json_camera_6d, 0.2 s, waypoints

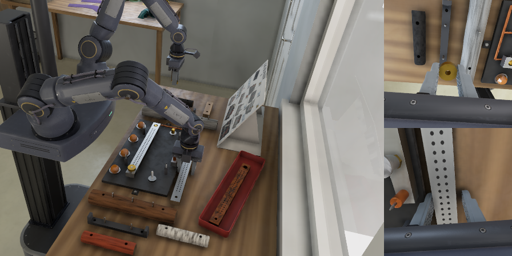R -23 164 1324, -10 81 58, 98 19 -10, 43. L -77 -219 1574, -10 81 58, -21 55 -80, 27. Base. Camera 910, 9 -81 -58
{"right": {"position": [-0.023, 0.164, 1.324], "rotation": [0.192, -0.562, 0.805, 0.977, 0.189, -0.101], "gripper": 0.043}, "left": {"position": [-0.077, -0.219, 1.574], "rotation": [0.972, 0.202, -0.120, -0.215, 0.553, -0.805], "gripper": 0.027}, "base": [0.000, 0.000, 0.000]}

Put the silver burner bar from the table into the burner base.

{"right": {"position": [-0.023, 0.165, 1.324], "rotation": [0.192, -0.562, 0.805, 0.977, 0.188, -0.101], "gripper": 0.003}, "left": {"position": [-0.078, -0.219, 1.574], "rotation": [0.972, 0.202, -0.121, -0.215, 0.553, -0.805], "gripper": 0.000}, "base": [0.000, 0.000, 0.000]}
